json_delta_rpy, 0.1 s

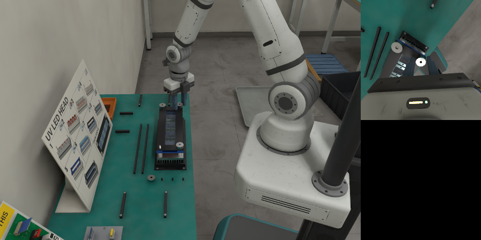R 457 -125 897, 0 0 -100, -50 -87 0, 32. Base. Camera 86 811 1600, 29 -74 -61, -93 -36 -1

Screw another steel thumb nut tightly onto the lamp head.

{"arm": {"position": {"x": 0.1, "y": 0.0, "z": 0.4}, "rotation": {"roll": 0.0, "pitch": 0.0, "yaw": -4.7}, "grip": 0.00}}
